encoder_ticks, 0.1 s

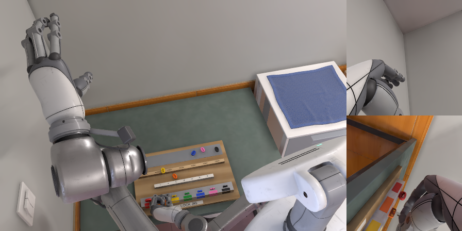R joints 26 16 -81 92 -50 -75 17, 539 13 61, 81 -51 -30, 53 85 -2, 0, tips 19 46 123, 20 57 123, 7 49 68, -11 46 60. L joints 83 10 15 137 17 -101 37, 504 148 852, 77 -62 -17, -35 -19 -92, 104, tips 9 10 133, 25 -112 135, 6 -113 135, -11 -113 131. Torso joints 811. Base. Camera -7 313 1235, 52 -39 -76, -66 -75 -8
2343,2231,1127,3097,1476,1192,2238,0,19,46,123,20,57,123,7,49,68,-11,46,60,2995,2159,2213,3609,2245,894,2471,104,9,10,133,25,-112,135,6,-113,135,-11,-113,131,811,0,0,2048

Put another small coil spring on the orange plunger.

2337,2217,1147,3098,1497,1172,2230,0,21,56,118,21,51,120,7,49,68,-11,46,60,2995,2159,2213,3610,2245,894,2471,104,9,10,133,25,-112,135,6,-113,135,-11,-113,131,811,0,0,2048
